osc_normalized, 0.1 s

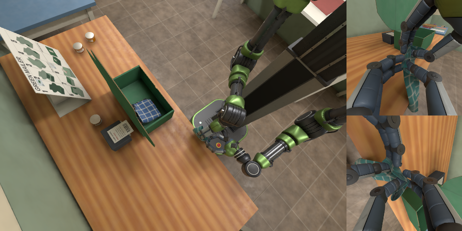R 473 -42 151, 57 -8 -82, 81 -12 57, 0, tips 0 -5 147, 12 5 148, -12 5 148. L 459 0 138, 55 -81 -19, -83 -56 0, 0, tips 0 6 143, 12 -7 145, -12 -8 145. Base. Camera 765 -51 934, -28 -19 -94, -79 60 12

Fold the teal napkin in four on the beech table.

[-0.051, -0.001, 0.029, -0.002, -0.012, -0.001, 0.99, 0.000, 0.000, 0.000, 0.000, 0.000, 0.000, 0.000, 0.000, 0.000, -0.053, 0.003, 0.028, 0.000, 0.000, 0.000, 1.00, 0.000, 0.000, 0.000, 0.000, 0.000, 0.000, 0.000, 0.000, 0.000, 0.000, 0.000, 0.000]
